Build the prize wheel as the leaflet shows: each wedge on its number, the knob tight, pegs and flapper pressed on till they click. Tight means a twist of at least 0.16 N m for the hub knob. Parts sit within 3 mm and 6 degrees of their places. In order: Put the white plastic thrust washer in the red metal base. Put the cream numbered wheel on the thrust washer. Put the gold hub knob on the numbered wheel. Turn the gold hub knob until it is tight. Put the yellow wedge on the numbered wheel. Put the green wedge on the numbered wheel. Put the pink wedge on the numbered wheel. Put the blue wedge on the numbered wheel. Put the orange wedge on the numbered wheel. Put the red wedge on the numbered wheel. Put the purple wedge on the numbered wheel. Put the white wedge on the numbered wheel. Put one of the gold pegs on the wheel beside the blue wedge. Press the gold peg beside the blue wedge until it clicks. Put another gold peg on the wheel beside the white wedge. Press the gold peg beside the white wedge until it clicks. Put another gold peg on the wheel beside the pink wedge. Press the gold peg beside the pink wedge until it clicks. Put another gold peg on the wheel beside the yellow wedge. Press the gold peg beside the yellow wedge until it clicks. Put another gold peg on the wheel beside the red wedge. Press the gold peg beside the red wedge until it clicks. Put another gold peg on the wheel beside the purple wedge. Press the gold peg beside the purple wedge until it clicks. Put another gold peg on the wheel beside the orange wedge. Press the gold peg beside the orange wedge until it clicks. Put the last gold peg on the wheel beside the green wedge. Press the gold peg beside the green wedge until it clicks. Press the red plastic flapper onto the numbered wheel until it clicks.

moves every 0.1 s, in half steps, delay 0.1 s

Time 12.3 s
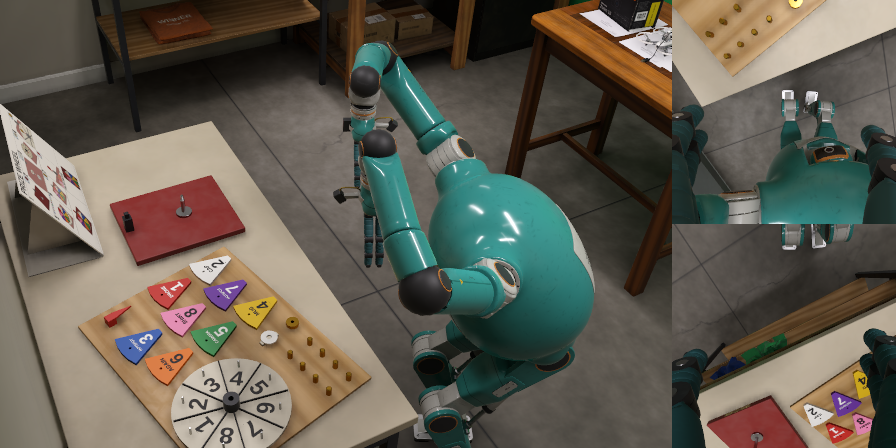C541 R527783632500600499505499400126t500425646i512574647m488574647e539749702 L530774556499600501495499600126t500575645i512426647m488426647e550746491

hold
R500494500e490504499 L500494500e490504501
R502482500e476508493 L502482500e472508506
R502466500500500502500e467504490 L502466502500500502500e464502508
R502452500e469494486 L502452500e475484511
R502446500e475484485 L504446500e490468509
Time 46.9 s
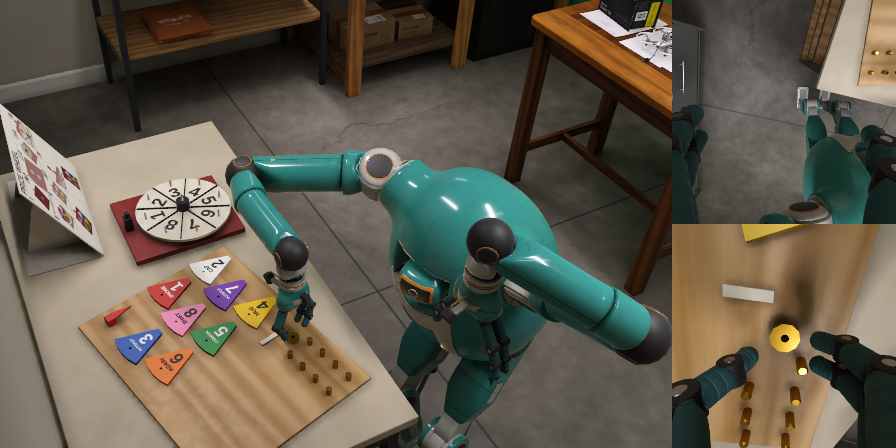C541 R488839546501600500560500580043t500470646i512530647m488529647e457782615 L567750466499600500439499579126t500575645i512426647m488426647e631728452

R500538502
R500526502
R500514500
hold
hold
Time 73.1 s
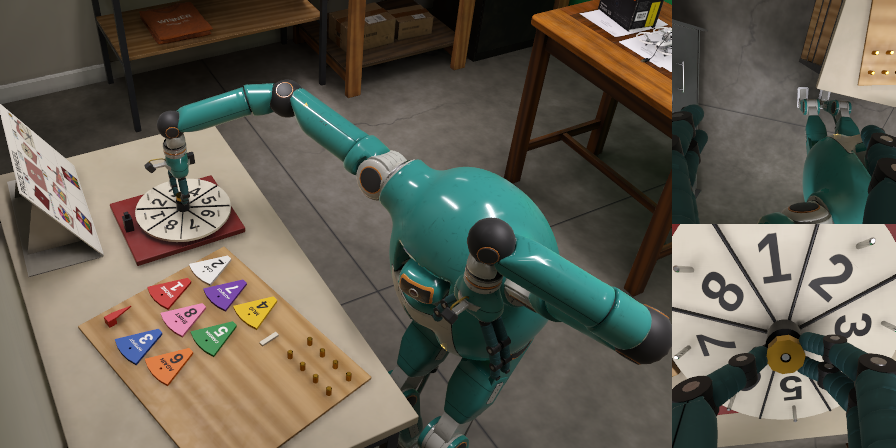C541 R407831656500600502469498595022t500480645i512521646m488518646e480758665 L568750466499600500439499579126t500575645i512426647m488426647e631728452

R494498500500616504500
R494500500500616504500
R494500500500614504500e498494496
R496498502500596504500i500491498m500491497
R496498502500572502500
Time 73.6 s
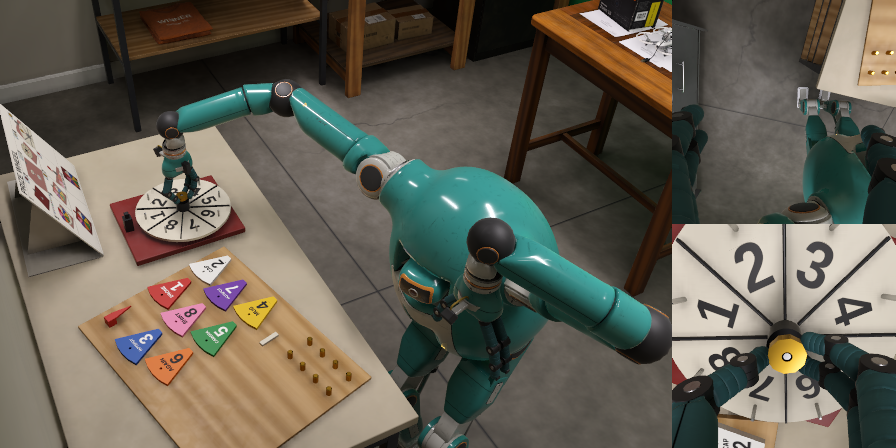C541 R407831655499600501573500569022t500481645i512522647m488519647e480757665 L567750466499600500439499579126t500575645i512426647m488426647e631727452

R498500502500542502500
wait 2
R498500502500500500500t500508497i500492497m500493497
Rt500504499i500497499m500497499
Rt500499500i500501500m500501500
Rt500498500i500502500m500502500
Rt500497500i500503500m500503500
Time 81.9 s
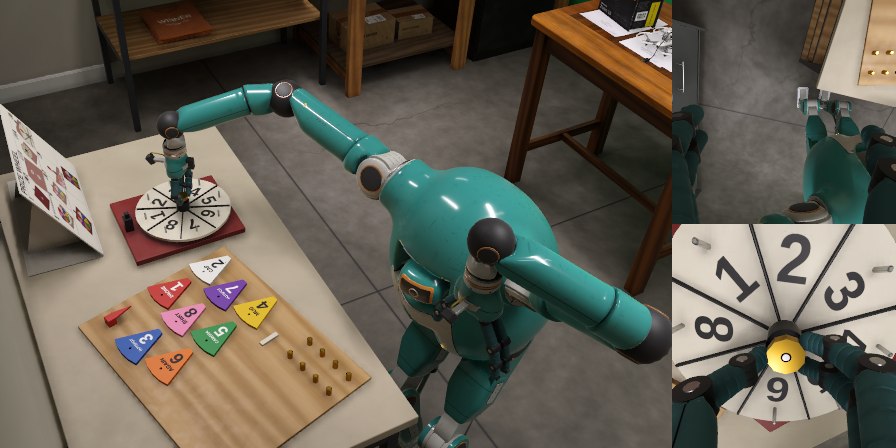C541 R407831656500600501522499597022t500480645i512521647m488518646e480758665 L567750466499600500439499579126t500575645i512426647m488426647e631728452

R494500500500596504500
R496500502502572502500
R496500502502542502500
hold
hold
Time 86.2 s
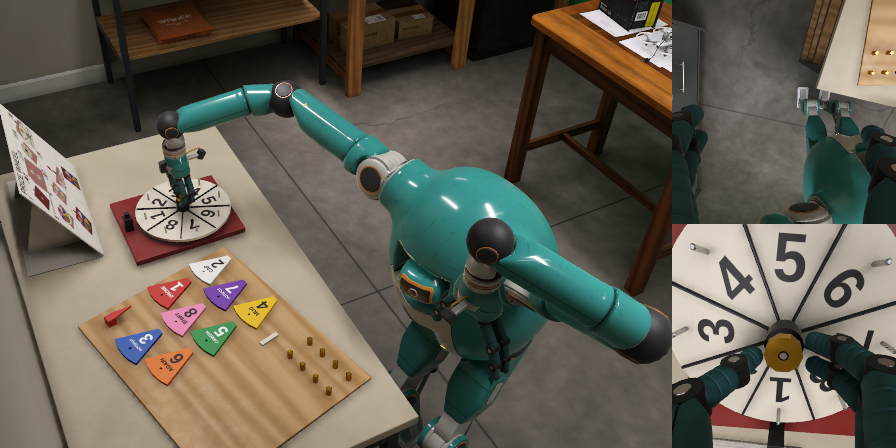C541 R407831656499600502559502419035t500473646i512526646m488526647e480758665 L567750466499600500439499579126t500575645i512426647m488426647e631728452

Rt500503500i500498500m500497500
Rt500505500i500496500m500495500
Rt500505500
Rt500505500i500496500m500495500
Rt500501500i500496500m500495500
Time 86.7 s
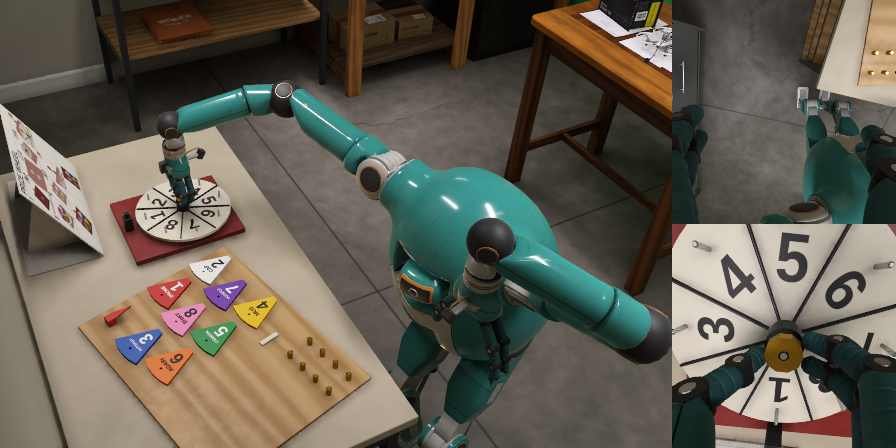C541 R407831656499600502560502420028t500477646i512523646m488522647e480758665 L567750466499600500439499579126t500575645i512426647m488426647e631728452

Ri500496500m500495500
Ri500501500m500495500
Ri500501500m500495500
Rm500495500
Rt500508497i500494498m500495498
Rt500515495i500489497m500491496
Rt500516494i500488496m500490495
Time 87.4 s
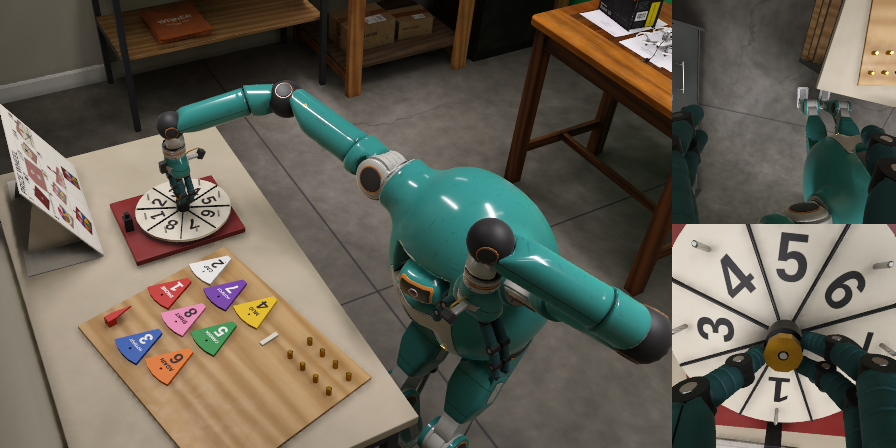C541 R407831656499600502560502420024t500478646i512521646m488516647e480758665 L567750466499600500439499579126t500575645i512426647m488426647e631728452

Rt500517493i500488496m500488495
R500500500500516500500t500518493i500487496m500487495
R500498500500540500500
R502498500500568502500
R502498500500592502500
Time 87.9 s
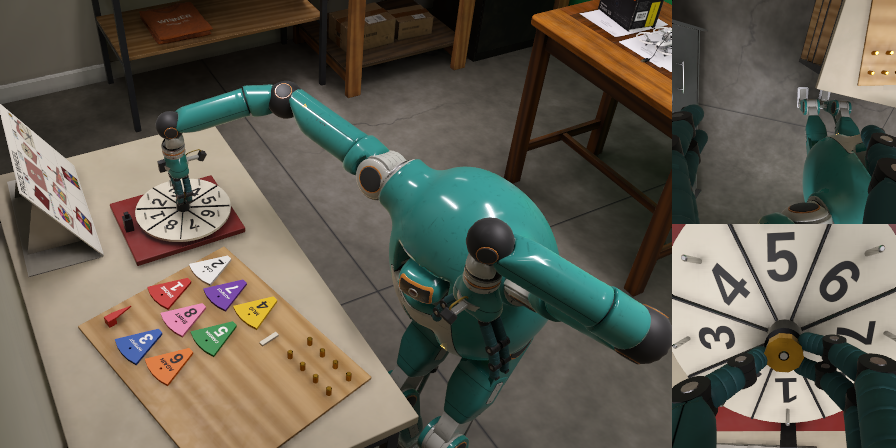C541 R406831656499600502542502409021t500480645i512520646m488515646e479759665 L567750466499600500439499579126t500575645i512426647m488426647e631728452

R502498500500604502500t500520492i500485495m500486494
R502500498500608502500t500522490i500484494m500484493
R502500498500608504500t500525489i500482493m500482492
R502498496500606504500
R502498496498606502500
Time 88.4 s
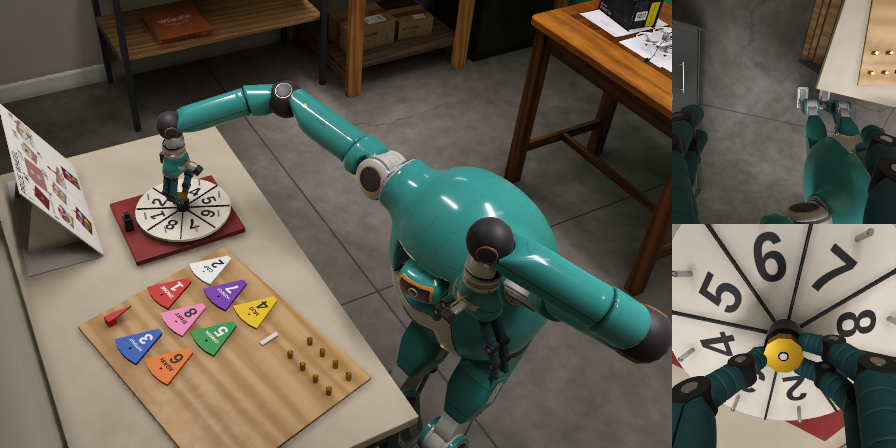C541 R406832656499600502442501419020t500480645i512519646m488514646e480758665 L567750466499600500439499579126t500575645i512426647m488426647e631728452

R502498494498604502500
R500498494498590502500
R500498494500568502500
R500498492500544502500
R498498492498528502500
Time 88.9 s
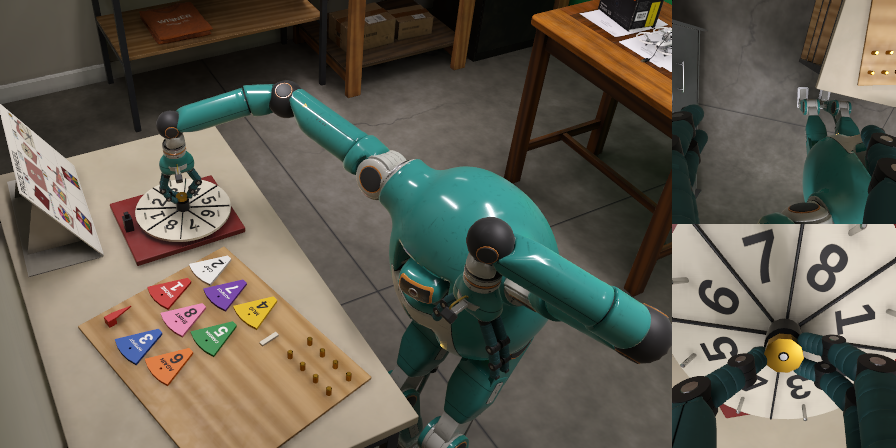C541 R407832657500600502403500475020t500480645i512519646m488514646e480758665 L567750466499600500439499579126t500575645i512426647m488426647e631728452

R498498492498526502500
R498498492498532502500
R498498492498534502500
R498498492498536502500
R496498492500536502500
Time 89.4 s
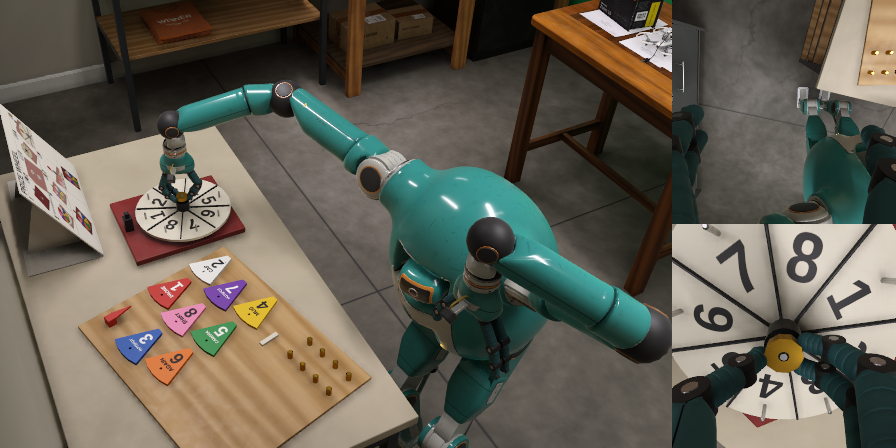C541 R407832657500600502400500503020t500480645i512519646m488514646e480758665 L567750466499600500439499579126t500575645i512426647m488426647e631728452

R496498492500536502500
R496498492498536502500
R496498492498534504500
R496498492498534504500
R496498492498536502500
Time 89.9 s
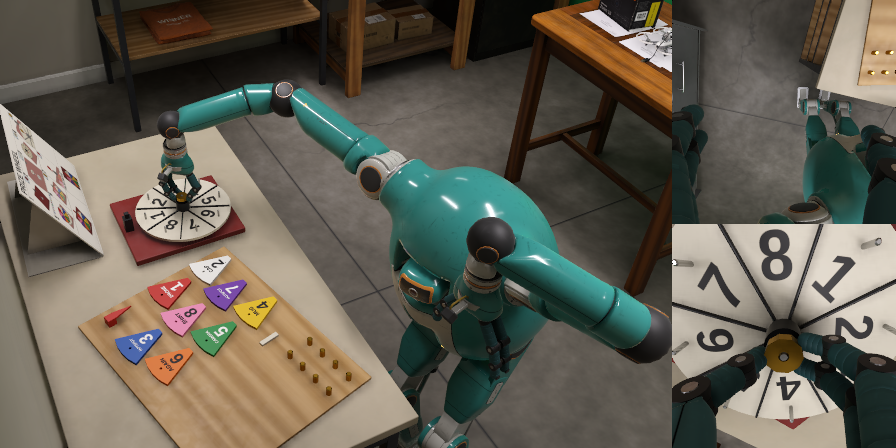C541 R407832657499600502408499539020t500480645i512519646m488514646e480758665 L567750466499600500439499579126t500575645i512426647m488426647e631728452

R494498492500536502500
R494498492500536502500
R494498492498528504500
R498500500500486500500
hold
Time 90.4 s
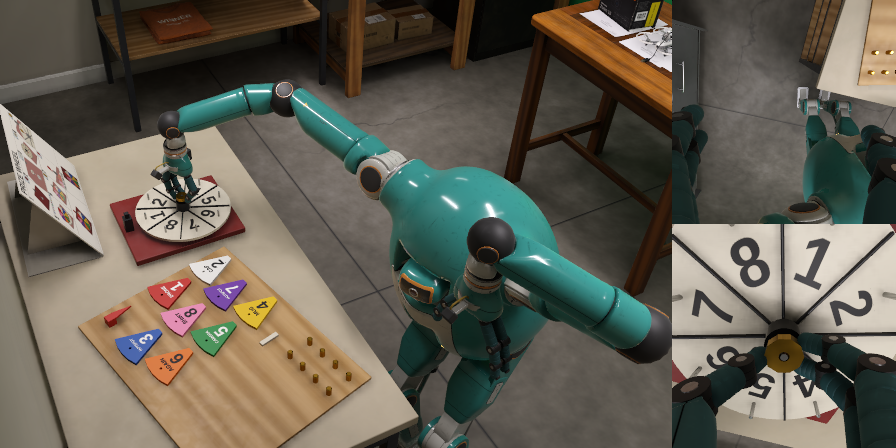C541 R408832657500600502417499556020t500480645i512519646m488514646e480758665 L567750466499600500439499579126t500575645i512426647m488426647e631728452

R498500498
hold
hold
R498500498500506500500
R498500498500516500500
R498500498500524502500
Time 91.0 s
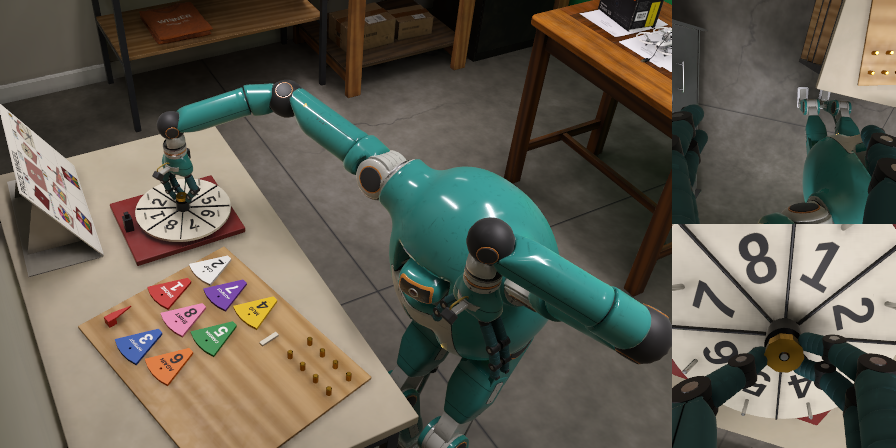C541 R408832657501600502417499555020t500480645i512520646m488514646e480758665 L567750466499600500439499579126t500575645i512426647m488426647e631728452

R498500498500532502500
R498500498500536502500
R498500498500536502500
R498500500500530502500
R496500500500522502500
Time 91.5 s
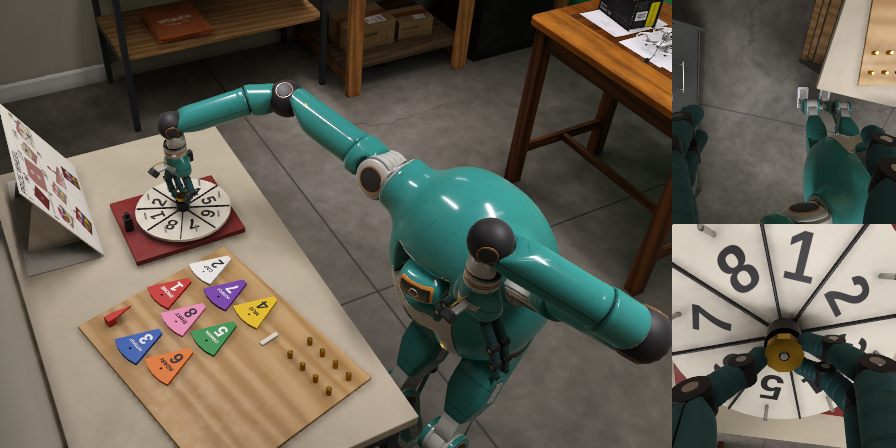C541 R408832656500600502436499577020t500480645i512519646m488515646e480758665 L567750466499600500439499579126t500575645i512426647m488426647e631728452

R496500500500514502500
hold
hold
R498500500500500500500
hold
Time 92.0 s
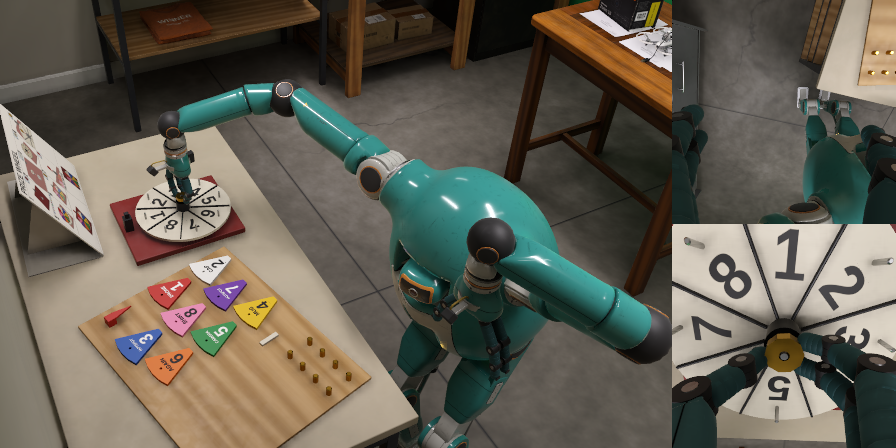C541 R408832656500600502442499581020t500480645i512519646m488515646e480758665 L567750466499600500439499579126t500575645i512426647m488426647e631728452

hold
hold
R500500500500500500500
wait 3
Rt500522490i500483494
Rt500511496i500492498m500491497
Rt500499500i500500501m500500501
Rt500498500i500501500m500502500
Rt500497500i500503500m500503500
Rt500497500i500504499m500504499
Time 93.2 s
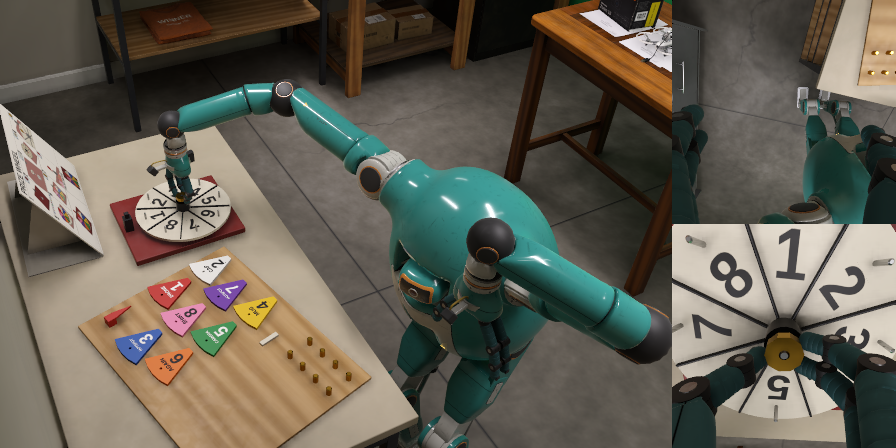C541 R408831657500600501441499581023t500478645i512521647m488516647e480757665 L567750466499600500439499579126t500575645i512426647m488426647e631728452

Rt500494500i500507500m500510500
Rt500495500i500505500
Rt500497500
hold
hold
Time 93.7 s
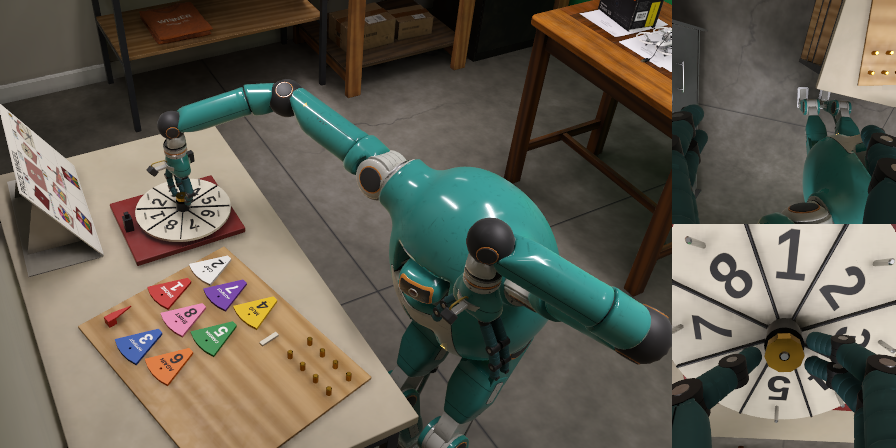C541 R408832656500600501441499581037t500472645i512527646m488526647e480758665 L567750466499600500439499579126t500575645i512426647m488426647e631728452

hold
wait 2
R498488500502502500500t500495500i500505500m500505500
R500474496t500486500i500514500m500514500
R511464477500494500500t500478500i500521500m500522500
R527462452500484500500t500481500i500519500m500519500
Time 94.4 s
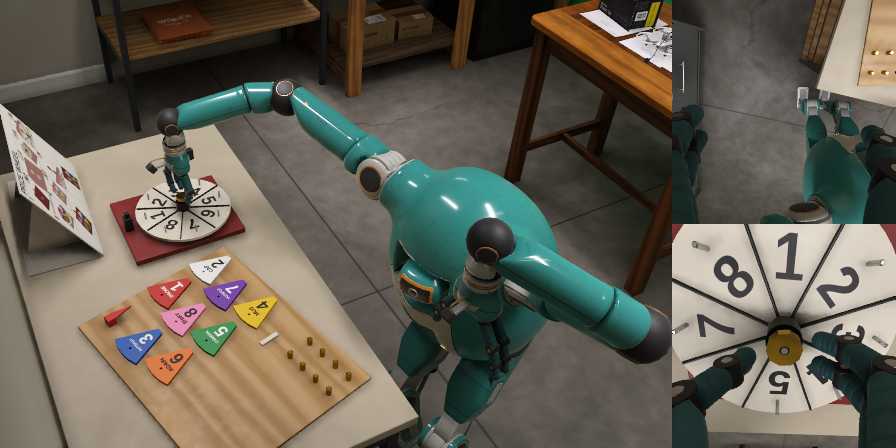C541 R408828656500600502441498581053t500464645i512534646m488534647e480757665 L567750466499600500439499579126t500575645i512426647m488426647e631728452

R546474423500464500500
R559490405500444500500
R564498396500426498500
R564500394498414498500m500501500
R564500394498410498500
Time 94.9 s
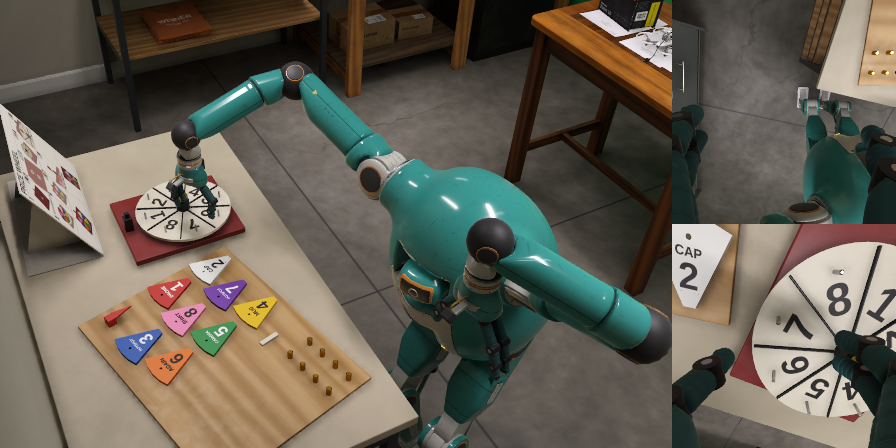C541 R422824633499600503411498545084t500449645i512550646m488550647e485745665 L567750466499600500439499579126t500575645i512426647m488426647e631728452

R564500394498410498500
R564500394500410496500
R564502394500410496500
R564502394498410498500
R562500394498410498500
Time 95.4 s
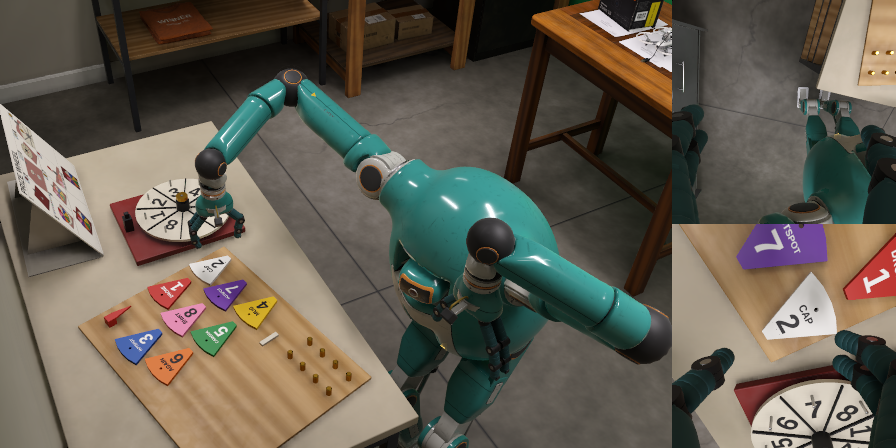C541 R441824602498600501411499454084t500449645i512550646m488550647e481753664 L567750466499600500439499579126t500575645i512426647m488426647e631728452

R564500394500410498500e442592459
R564502394500410496500e441590443
R562508394500410496500e442588425
R560522398500410498500
R550542421500418498500
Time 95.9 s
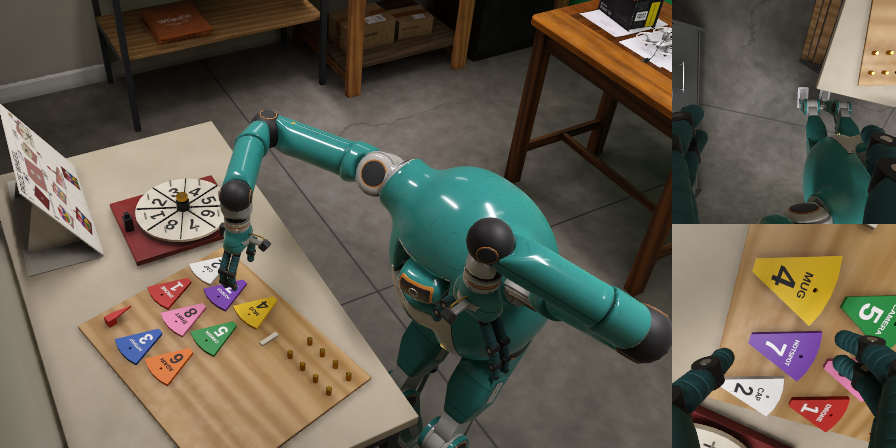C541 R457825576499600500468500405084t500449645i512550646m488550647e468773652 L567750466499600500439499579126t500575645i512426647m488426647e631728452

R535554446498430498500
R519550473498450498500
R506536492500470498500
R500520500500486498500
hold
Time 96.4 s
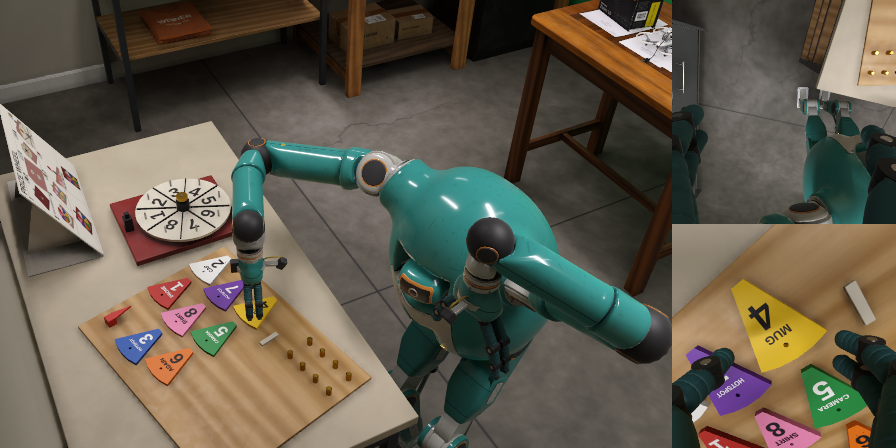C541 R463836566500600500517500401084t500449645i512550646m488550647e463786641 L567750466499600500439499579126t500575645i512426647m488426647e631728452

R500500500
hold
R500500500
R500506500498500502500
R502514500
R502524498498500500500
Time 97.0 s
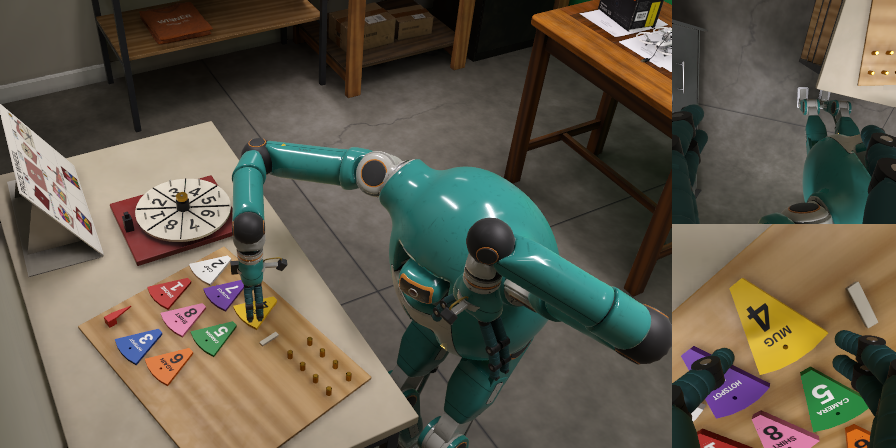C541 R463837566500600499517499402084t500449645i512550646m488550647e463786641 L567750466499600500439499579126t500575645i512426647m488426647e631728452

R502534498496500500500
R500540500
R500538500
R502530500
R500518500
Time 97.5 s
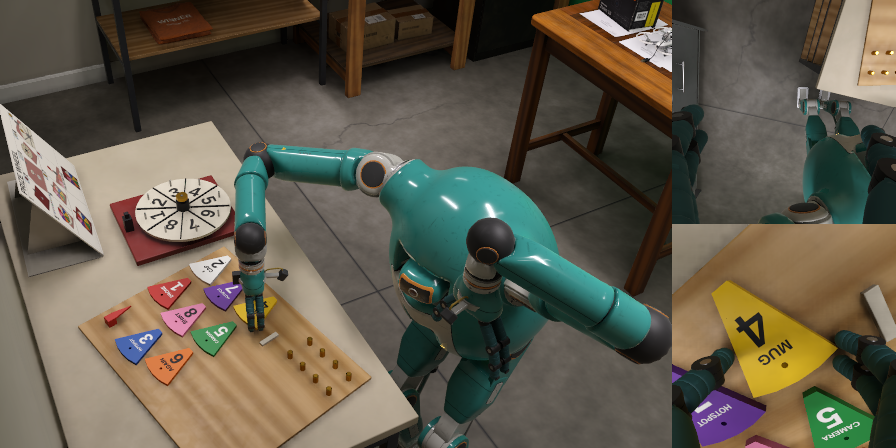C541 R464846566499600497517497402085t500448645i512550646m488550647e465791642 L567750466499600500439499579126t500575645i512426647m488426647e631728452

R500514500
R500514502m500501500
hold
Rt500501501i500501501
Rt500506501i500495501m500496500
Rm500495500
Ri500495500
Rm500495500
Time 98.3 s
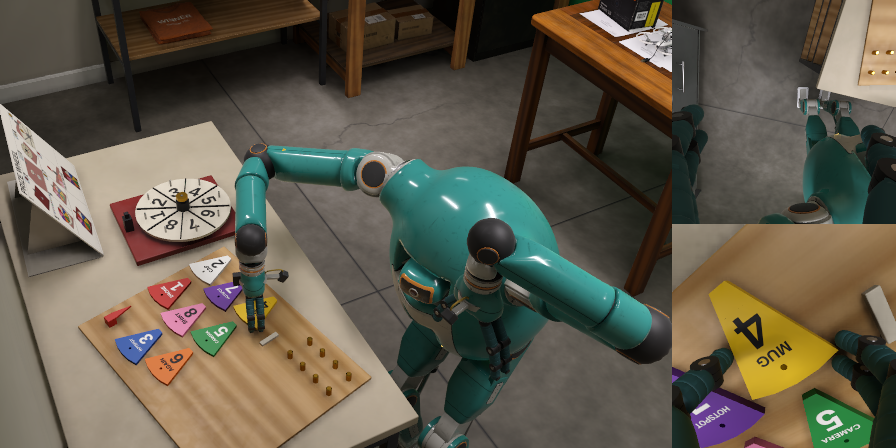C541 R464846566499600497517498402084t500448645i512550646m488548647e464791642 L568750466499600500439499579126t500575645i512426647m488426647e631728452

Rm500495500
Ri500494500m500495500
Rt500501500m500495500
Rm500495500
Ri500494500m500495500
Ri500494501m500495501
Rm500495501
R500514504500500500500i500494501
Rt500503501m500495500
Rm500499500
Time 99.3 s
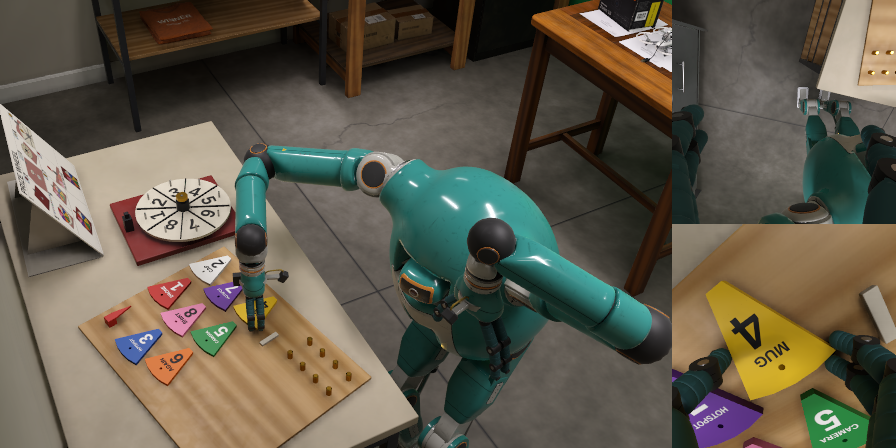C541 R464846565499600497517497402080t500447645i512545646m488543647e465791642 L568750466499600500439499579126t500575645i512426647m488426647e631728452

hold
Rm500501500
hold
Rt500507501i500498500m500498500
Rt500511501i500495500m500495500
Rt500514500i500492500m500492499
hold
Rt500513500
Rt500513500i500491500m500493500
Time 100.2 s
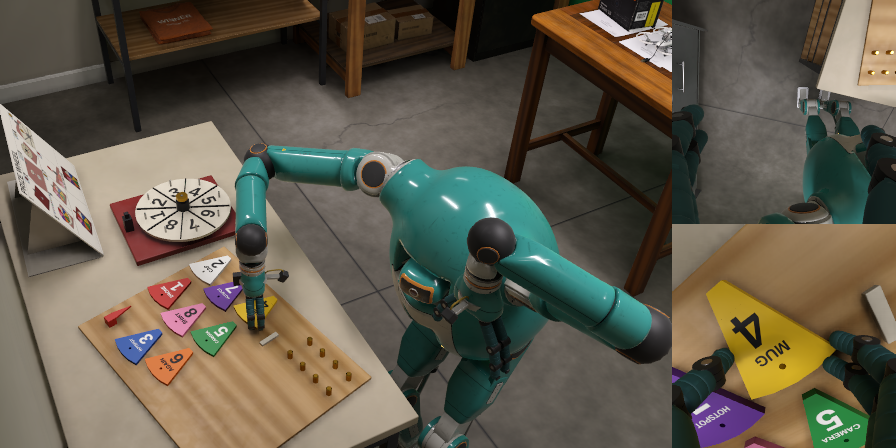C541 R464846566499600497517498402076t500450645i512544646m488541646e464791642 L568750466499600500439499579126t500575645i512426647m488426647e631728452

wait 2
R500500502t500512500i500492500
R500482502t500511500i500493500m500494500
R499450510498504500500t500509500m500493499
R498424528498512500500t500507500i500495500
R493428560500524500500
R489448591500538500500m500493500
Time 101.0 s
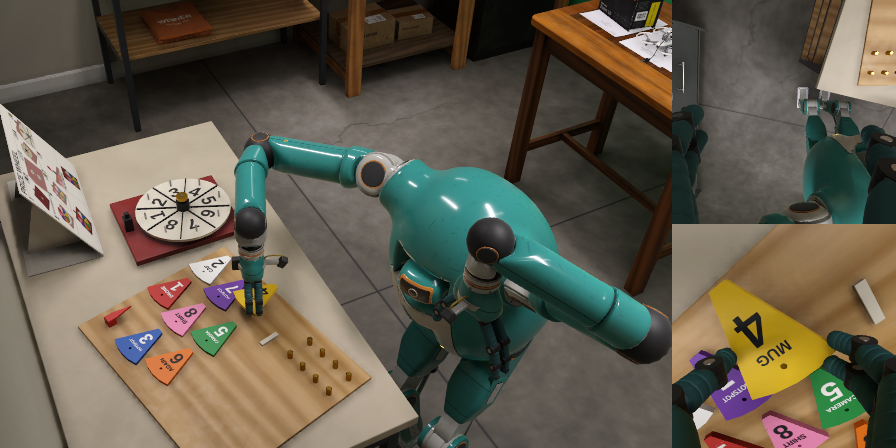C541 R463833572499600497508497400074t500451645i512543646m488541646e466780649 L567750466499600500439499579126t500575645i512426647m488426647e631728452

R488472603500550500500
R490488603500556500500
R489496599502558500500
R489498593502558500500e583340509
R485498595500560500500e580374498
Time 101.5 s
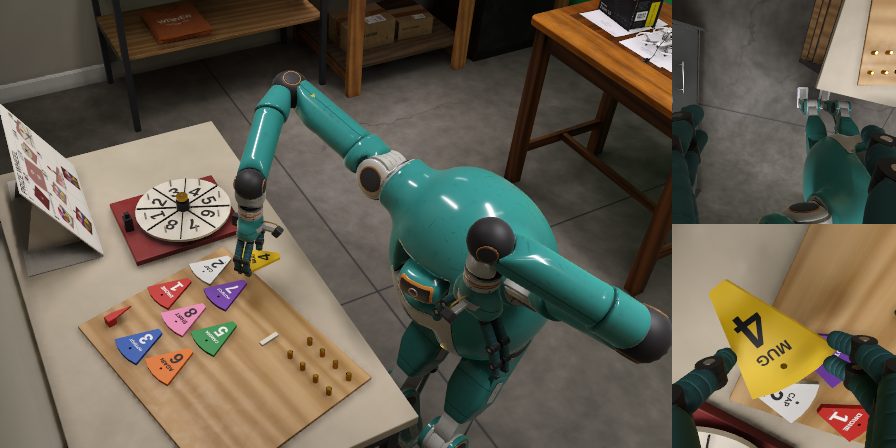C541 R460830597497600498463497407074t500451645i512543646m488542647e482751664 L567750466499600500439499579126t500575645i512426647m488426647e631728452

R478498603498566500500e574406498
R472500612500572500500e564432496
R466500614500572500500e546454495
R460500610500572500500
R452498607500574500500
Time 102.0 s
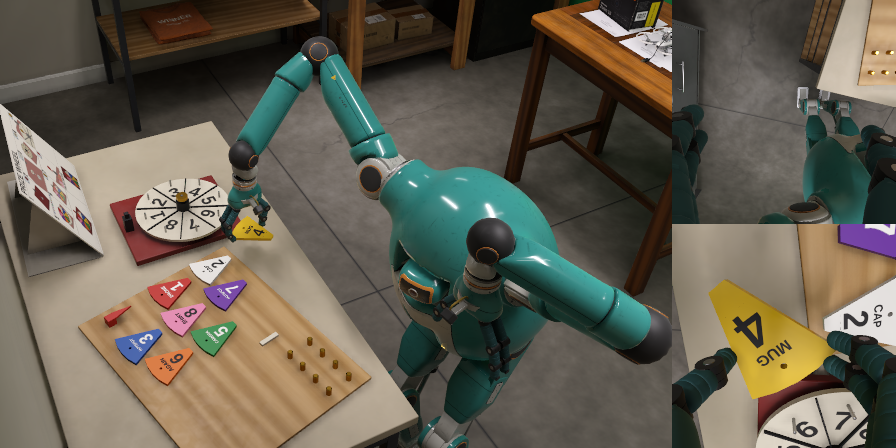C541 R452829628496600499412496454074t500451645i512543646m488542647e501725663 L567750466499600500439499579126t500575645i512426647m488426647e631728452

R448502603502574500500
R439500598502572500500
R433500596500572500500
R429502592500572500500
R425500588502572500500
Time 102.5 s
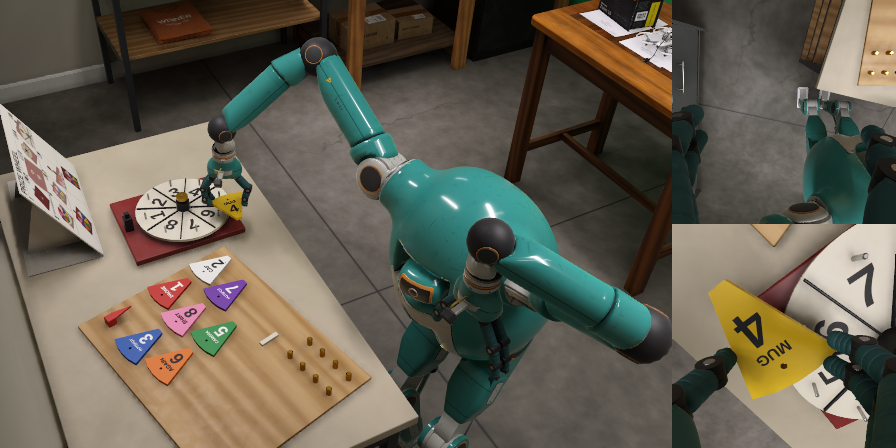C541 R435829654497600501402497520074t500451645i512543646m488542647e497730665 L567750466499600500439499579126t500575645i512426647m488426647e631728452

R423500586502572500500
R425500584502568500500
R428502578502558502500
R438504568502546502500
R459506546502532502500
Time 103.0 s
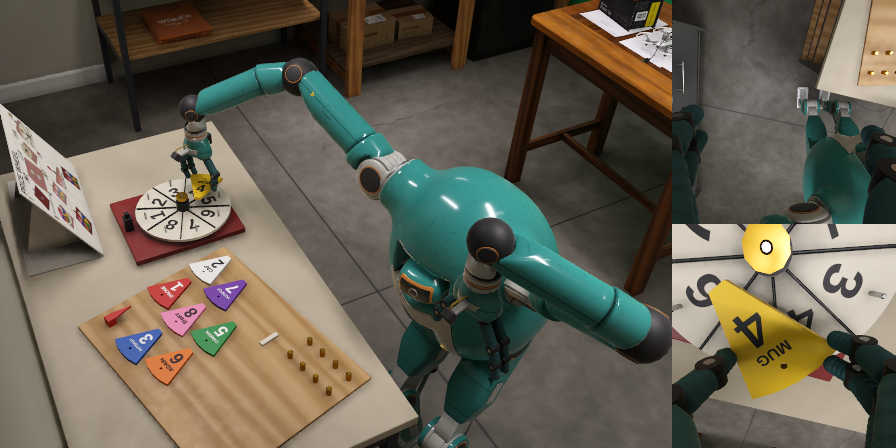C541 R415830676499600502429498570074t500451645i512543646m488542647e486747667 L567750466499600500439499579126t500575645i512426647m488426647e631728452

R477508525502518502500
R491504511502508502500
hold
hold
R500506502
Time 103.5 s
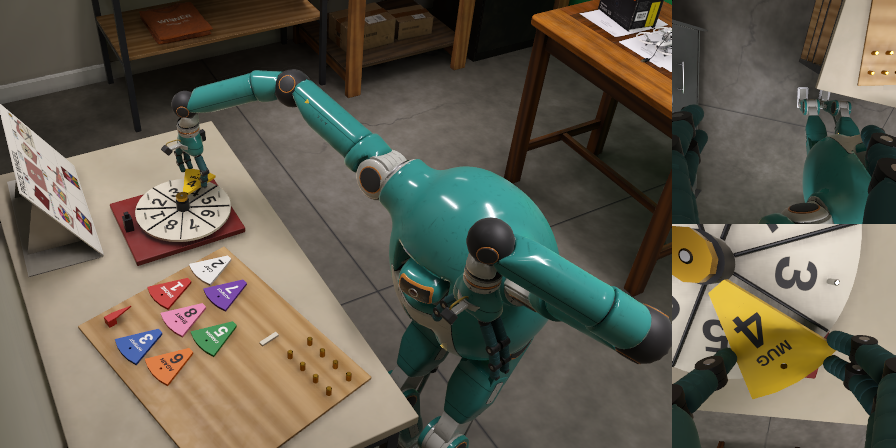C541 R412831679499600502436497577074t500451645i512543646m488542647e484751667 L567750466499600500439499579126t500575645i512426647m488426647e631728452

R498512504
R498516502498498500500
R500516502
R500518500
R500518500
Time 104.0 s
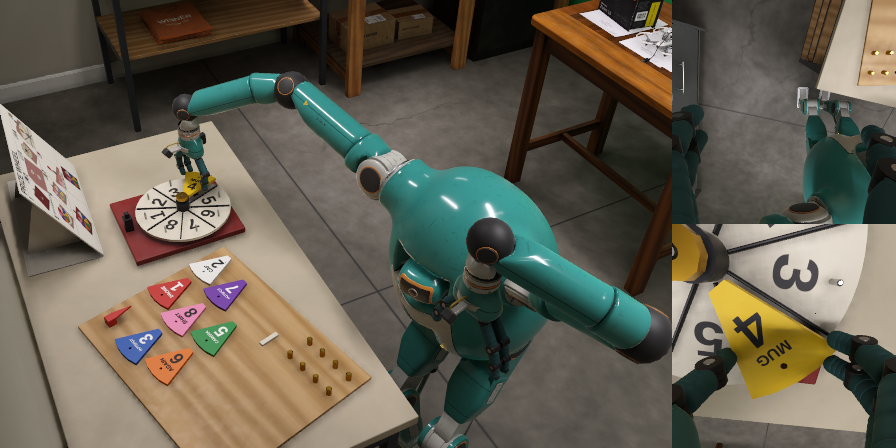C541 R412834680499600502435498576074t500451645i512543646m488542647e483753667 L567750466499600500439499579126t500575645i512426647m488426647e631728452

R500516500
R500512500
R500508500
hold
hold
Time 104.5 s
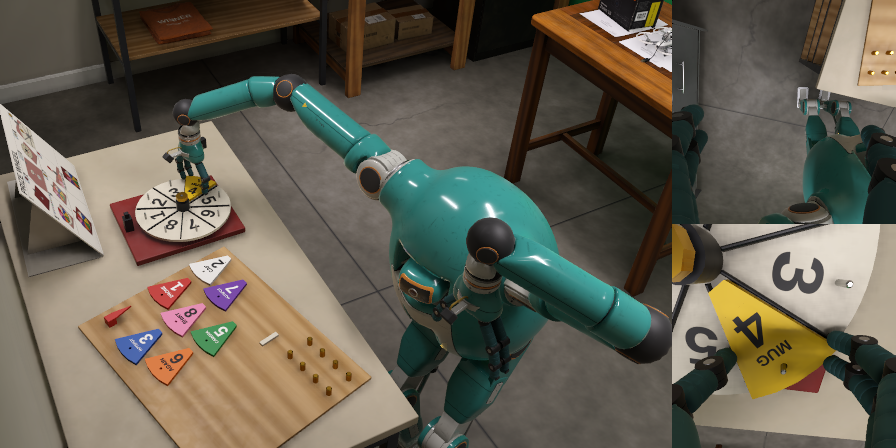C541 R412838680499600502435498576074t500451645i512543646m488542647e483755667 L567750466499600500439499579126t500575645i512426647m488426647e631728452

hold
Rt500504500i500498500m500496500
Rt500501500i500500501m500499500
Rt500498500i500502500m500502500
Rt500497500i500503500m500503500
Rt500496500i500504500m500504500
Ri500505500m500507500
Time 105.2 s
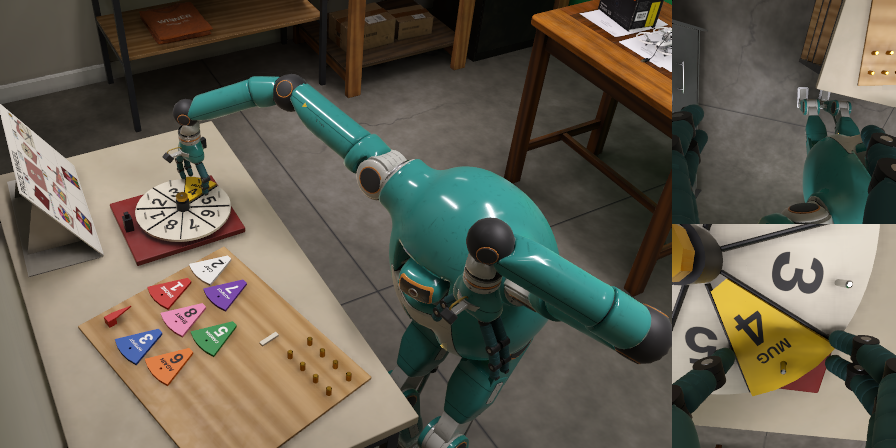C541 R412838680499600502435498576080t500448645i512546647m488544647e483755667 L567750466499600500439499579126t500575645i512426647m488426647e631728452

Rt500499500
Rt500501500
hold
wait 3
R500486500
R500472494
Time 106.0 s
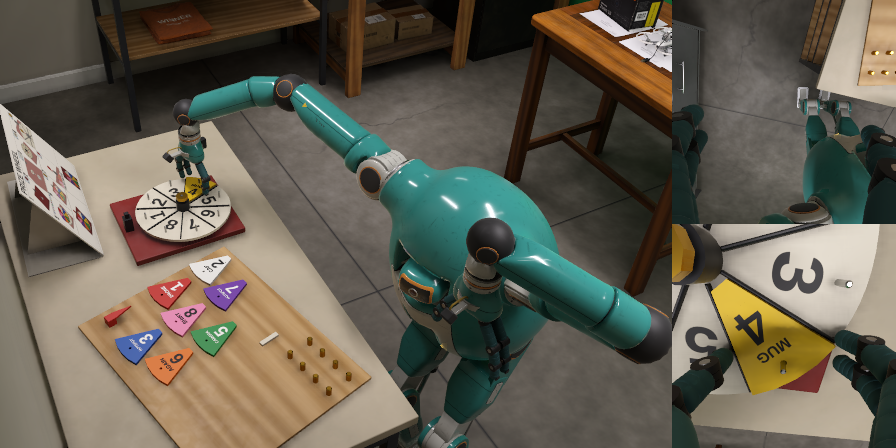C541 R412838680499600502435498576085t500448645i512550647m488550647e483754667 L567750466499600500439499579126t500575645i512426647m488426647e631728452

R492464470500496502500
R485468441500490500500
R477480407500478500500
R471494383500464500500
R469502372500448498500
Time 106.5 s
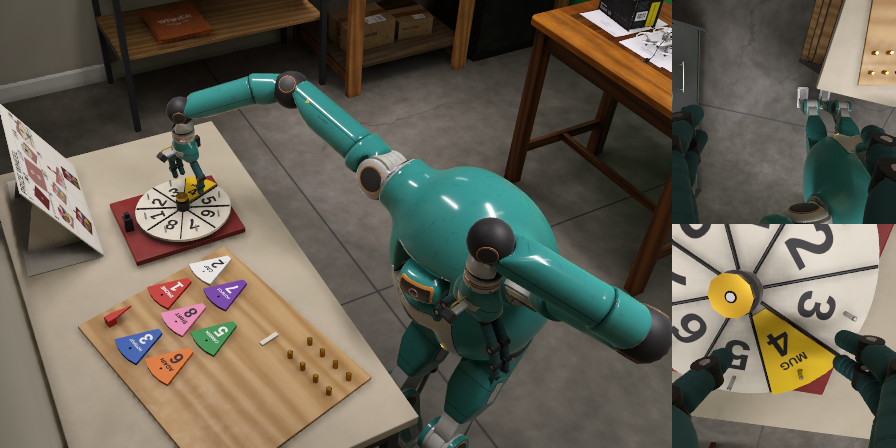C541 R409830668498600502429497570085t500448645i512550647m488550647e483753666 L567750466499600500439499579126t500575645i512426647m488426647e631728452

R469502370500436498500
R471502369500430500500
R477500369500428500500
R487500369500426498500
R497502368500426498500
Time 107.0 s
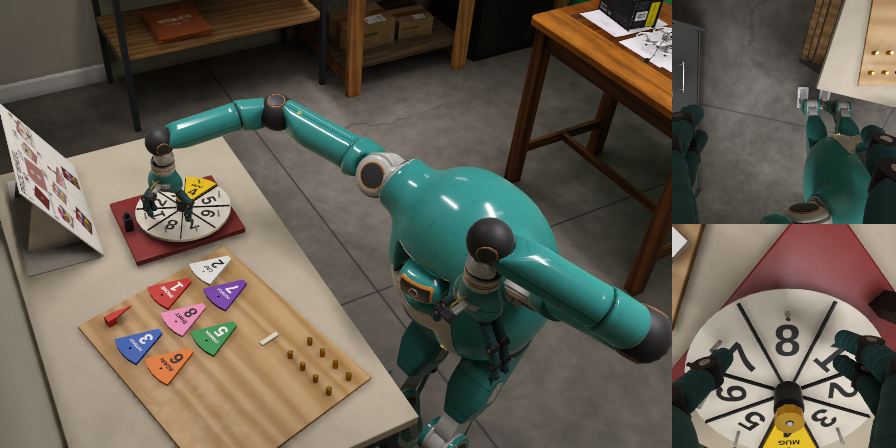C541 R402830633498600501402498519085t500448645i512550647m488550647e473766659 L567750466499600500439499579126t500575645i512426647m488426647e631728452

R509502369500428500500
R521502369500426500500e471520450
R535500372500426498500
R545500375500426498500
R557502381500426498500
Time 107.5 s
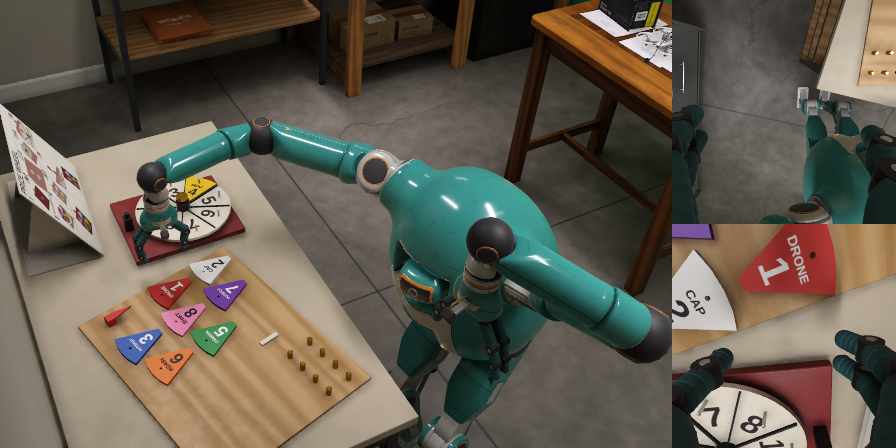C541 R406830597498600500412498452085t500448645i512550647m488550647e464774645 L567750466499600500439499579126t500575645i512426647m488426647e631728452

R566502386500428498500
R574500390500428498500
R578500391500426498500
R578500393500428498500e485512441
R576502398500430496500
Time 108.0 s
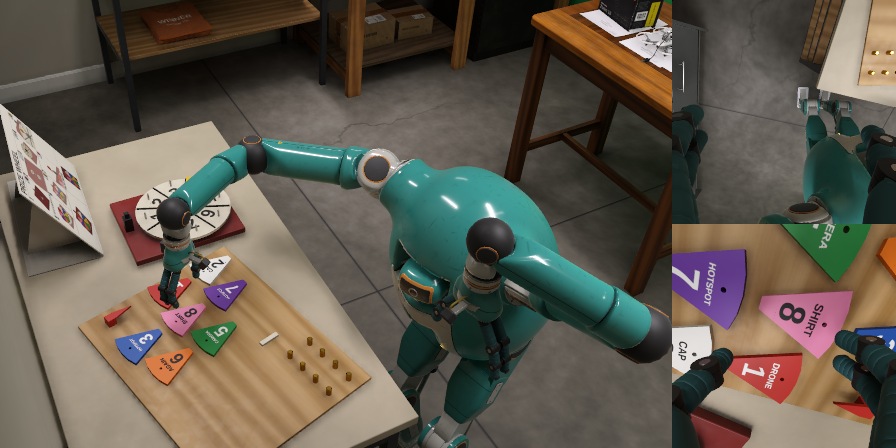C541 R426830564499600500470500405085t500448645i512550647m488550647e459780629 L567750466499600500439499579126t500575645i512426647m488426647e631728452

R569512408500440496500
R556522425500452498500
R534528456500466498500
R513528483500478498500
R502520498
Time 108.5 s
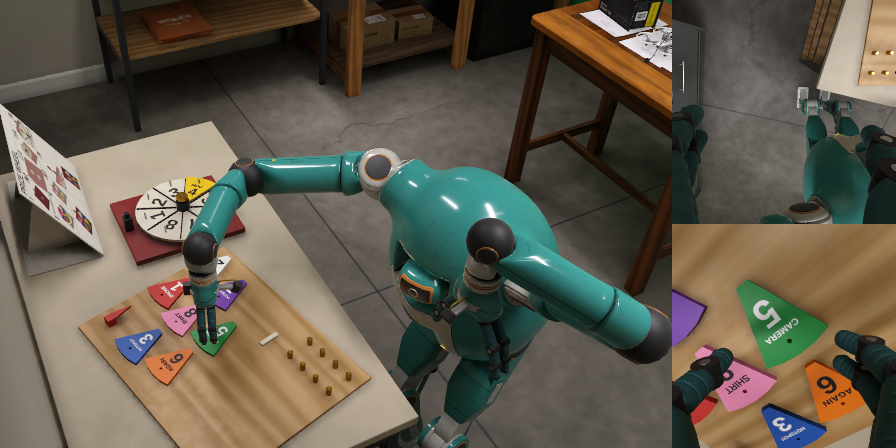C541 R440835545501600501516500401085t500448645i512550647m488550647e458785617 L567750466499600500439499579126t500575645i512426647m488426647e631728452

hold
R500500500
hold
hold
R500506500498500502500
R500514500496500502500
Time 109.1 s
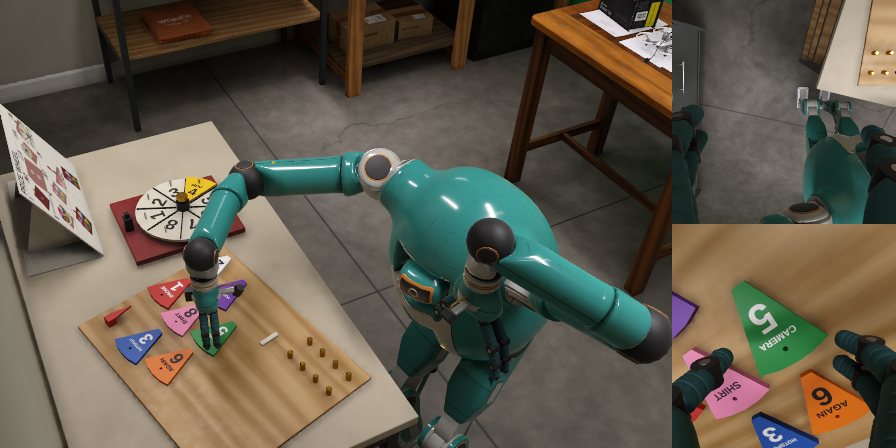C541 R440837545501600500518500402085t500448645i512550647m488550647e458786617 L567750466499600500439499579126t500575645i512426647m488426647e631728452

R500524500496500502500
R500532498496500502500
R500538498
R500538500498500500500
R500530500498500500500
